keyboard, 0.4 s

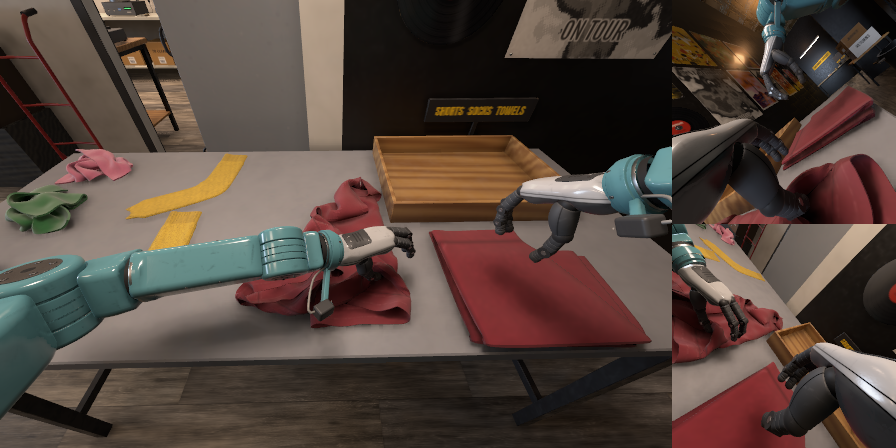R 288 297 284, 0 100 0, -33 0 94, 46, tips 15 16 125, 21 77 126, 4 77 125. L 107 396 315, 50 83 22, -76 55 -35, 60, tips 15 -9 124, 21 -84 125, 4 -84 125. Base. Head 0 43. Camera 1277, 0 68 73, 100 0 0

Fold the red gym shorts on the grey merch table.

L> r35 s17 k4 e3 j9
